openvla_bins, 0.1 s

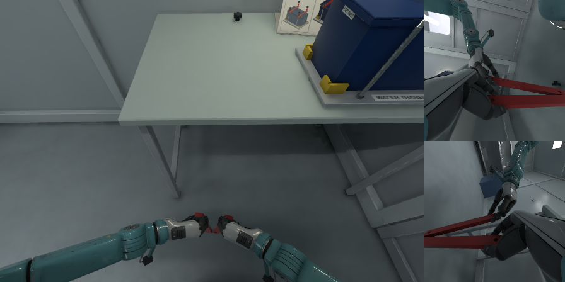R 54 269 618, -18 -6 98, -92 -33 -19, 12, tips 17 29 124, 16 67 125, 6 45 62. L -40 262 621, 34 -4 94, -94 4 34, 13, tips 16 -26 125, 16 -64 125, 6 -45 62. Base. Head 0 55. Camera 1054, 0 -57 -82

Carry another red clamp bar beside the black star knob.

128 126 125 128 128 128 0 128 128 128 128 128 128 128 128 128 128 125 125 128 128 128 0 128 128 128 128 128 128 128 128 128 128 128 128 128 128
